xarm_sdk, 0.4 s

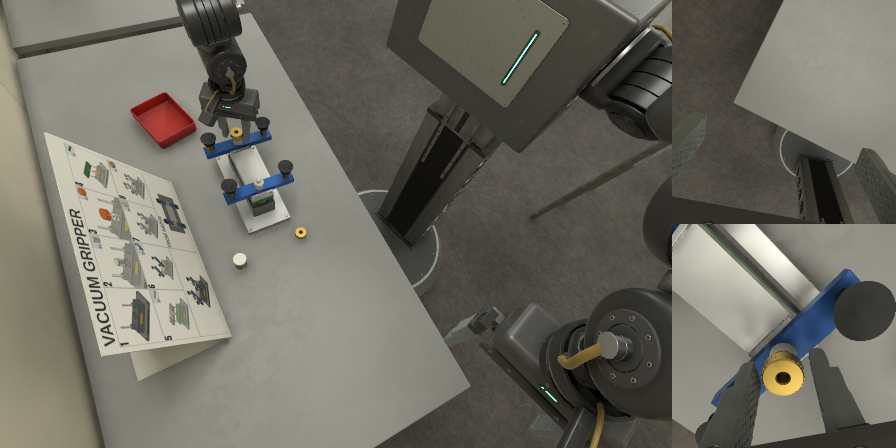R 441 -302 149, 0 0 -100, 67 -75 0, 37. L 533 342 434, 0 0 -100, 0 -100 0, 110. Base. Camera 714 206 840, -38 -25 -89, -73 67 12
right.set_servo_cartesian([440.9, -302.2, 149.0, -179.7, 0.0, 41.7])
right.set_gripper_position(285)
left.set_servo_cartesian([532.6, 342.0, 434.2, 180.0, 0.0, 0.0])
left.set_gripper_position(850)
base.move(0.0, 0.0, 0.0)

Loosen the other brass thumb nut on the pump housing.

right.set_servo_cartesian([440.8, -301.9, 148.7, -180.0, -0.1, -16.8])
left.set_servo_cartesian([532.6, 342.1, 434.1, 180.0, 0.0, 0.0])
